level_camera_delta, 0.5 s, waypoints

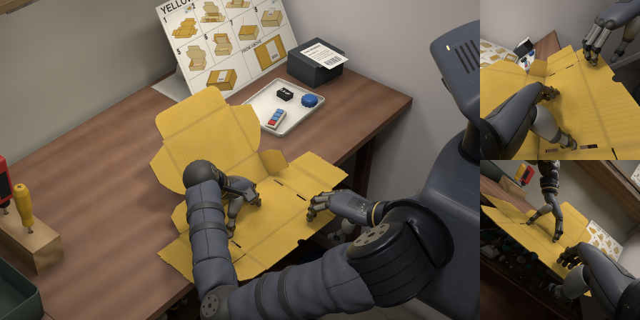R 193 1220 1221, -42 86 29, -72 -51 48, 46, tips 15 16 124, 21 77 126, 4 77 125, -13 78 122, -28 80 109. L 16 1211 1240, 11 99 -1, -51 4 -86, 96, tips 15 11 123, 21 -104 125, 4 -105 125, -13 -105 122, -28 -103 103. Base. Camera 1227, 0 64 76, 100 -1 0

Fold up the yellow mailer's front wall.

R477488521500500500501t500500500i500499500m500501500r500499500l500500500 L499518498497502500489t492492501i500500500m500506502l500499499 B500500501
